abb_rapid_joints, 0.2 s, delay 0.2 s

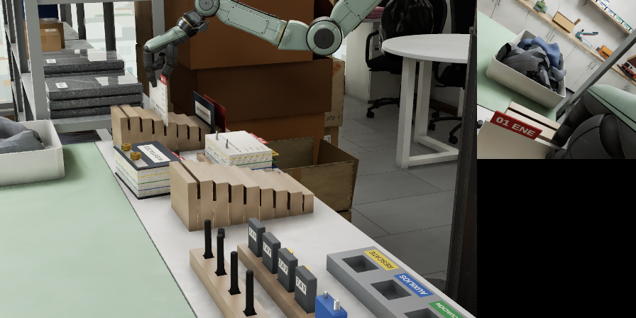R joints -2 36 75 11 -69 -13, 822 84 195, 11 5 -99, 96 26 12, 0, tips 19 48 148, 22 65 150, 8 53 77, -13 50 69. Torso joints 710. Base. Camera 286 1945 583, 15 -94 -31, -99 -16 -1
MoveAbsJ [-2.1,36.5,74.8,10.5,-68.6,-12.9], vmax, fine, tool0;
g_MoveTo 0.0;
Set_thumb [18.8,48.4,147.7];
Set_index [22.2,65.0,149.7];
Set_middle [8.2,53.2,76.8];
Set_ring [-13.3,50.4,68.9];
Set_torso [709.6];
Set_base [0.0,0.0,0.0];

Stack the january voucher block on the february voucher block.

MoveAbsJ [-4.8,37.0,82.4,8.2,-76.3,-9.0], vmax, fine, tool0;
Set_thumb [25.7,84.4,129.7];
Set_index [29.4,28.8,129.1];
Set_middle [8.2,53.6,76.3];
Set_ring [-13.3,51.1,67.7];
Set_base [0.1,0.0,0.0];
